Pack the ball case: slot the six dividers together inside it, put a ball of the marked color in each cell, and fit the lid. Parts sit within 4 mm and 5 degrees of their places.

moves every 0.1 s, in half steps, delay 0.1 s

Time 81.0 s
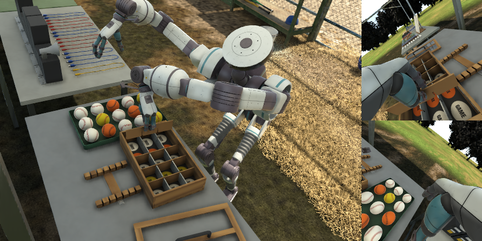C541 R427715621500600500425500434119t521486652i530630654m506630655e491713730 L485760529504600492454509588000t521452653i534434655m509432654e564685501

hold
L504512500500492500500
L508524497502488501500
L505530498502492501500
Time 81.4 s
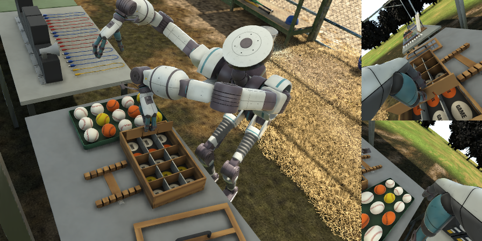C541 R427715621500600500425500434119t521486652i530630654m506630655e491713730 L486762529504600493450509586000t522452653i534434655m509432654e563687500

L503530499500496500500
L502534501
L500540500e491534491
L500542500e493538487
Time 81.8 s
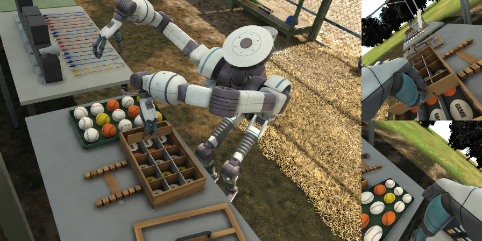C541 R427715621500600500425500434119t521486652i530630654m506630655e491713730 L487770529505600493448509585000t522452653i534434655m509432654e562693499

L500542500e492538489
L500534500e493532492
L500530500e495530493
L500530500e495520497
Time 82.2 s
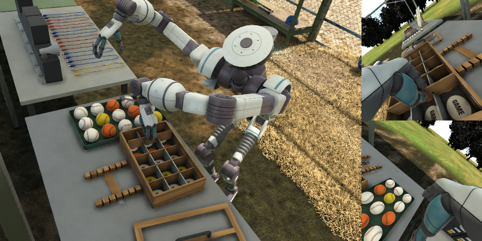C541 R427715621500600500425500434119t521486652i530630654m506630655e491713730 L487778529505600493448509585000t522452653i534434655m509432654e560700497

L500532500e495520497
L500526500e498520495
L500520500e496524495
L500510500e497516496
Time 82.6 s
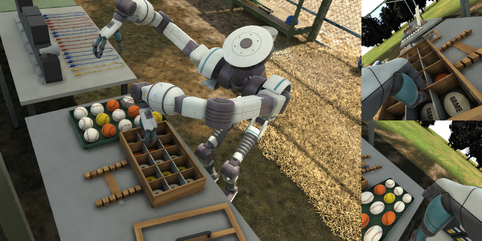C541 R427715621500600500425500434119t521486652i530630654m506630655e491714730 L487784529505600493448509585000t522452653i534434655m509432654e559705496

hold
hold
hold
hold
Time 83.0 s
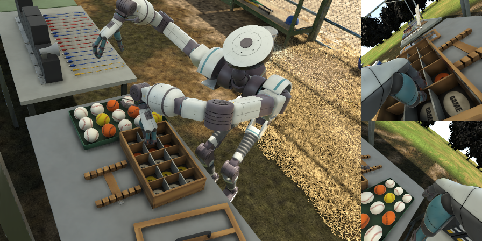C541 R427715621500600500425500434119t521486652i530630654m506630655e491713730 L487784529505600493448509585000t522452653i534434655m509432654e559705496

Ri499500500m500492500
Ri496500500m500468494
Ri493500499m501438471
Ri493500499m502436445
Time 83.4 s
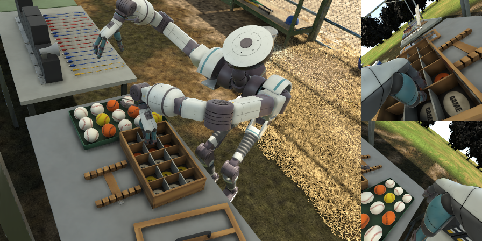C541 R427715621500600500425500434105t521486652i526629653m506595647e491713730 L487784529505600493448509585000t522452653i534434655m509432654e559705496

hold
hold
Rm501497491
Rm501499493
